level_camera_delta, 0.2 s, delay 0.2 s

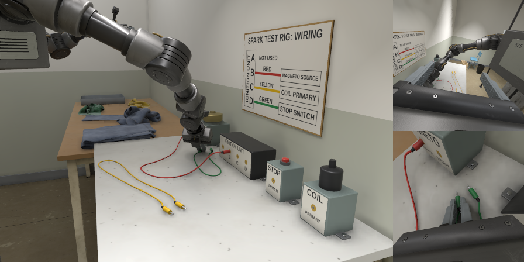R 20 367 1153, 17 76 62, 96 0 -27, 11. L -329 -111 1292, 41 9 -91, -91 5 -41, 110. Base. Camera 383, 0 25 97, 100 0 0

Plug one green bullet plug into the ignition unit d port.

R496471494500503500489 L501500500 B500500500
